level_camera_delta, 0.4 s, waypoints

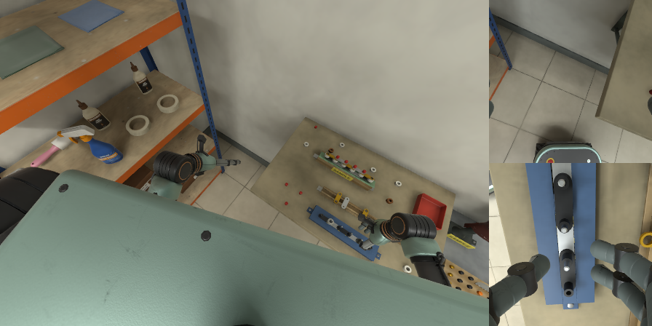R 450 747 74, 1 100 1, 60 -2 80, 34, tips 0 -26 146, 12 25 147, -12 25 147. L -97 591 323, 34 78 52, 93 -20 -30, 126, tips 0 75 145, 12 -74 147, -12 -74 147. Base. Camera 1687, 0 89 46, 100 0 0

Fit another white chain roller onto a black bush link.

R638523411499500501501t500501500i500500500m500500500 L500500500500500500500 B500500500
